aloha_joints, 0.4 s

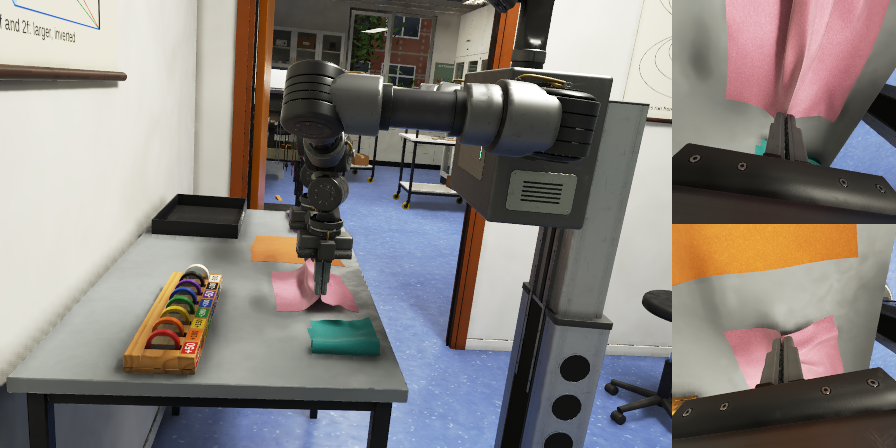R joints 95 21 -121 111 -61 -6 77, 455 -166 51, 1 0 -100, -98 -18 -1, 2. L joints 93 3 -116 108 -64 -5 112, 418 47 52, 0 0 -100, -98 -17 0, 2. Torso joints 802. Base. Camera 406 1113 464, -1 -97 -25, -100 -1 9
[1.616, 0.058, -2.029, 1.878, -1.122, -0.089, 1.963, 0.02, 1.657, 0.359, -2.112, 1.934, -1.062, -0.104, 1.344, 0.02, 0.802, 0.000, 0.000, 0.000]

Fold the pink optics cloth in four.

[1.663, 0.071, -2.015, 1.838, -1.138, -0.058, 1.900, 0.00, 1.696, 0.358, -2.089, 1.890, -1.077, -0.067, 1.328, 0.05, 0.802, 0.000, 0.000, 0.000]
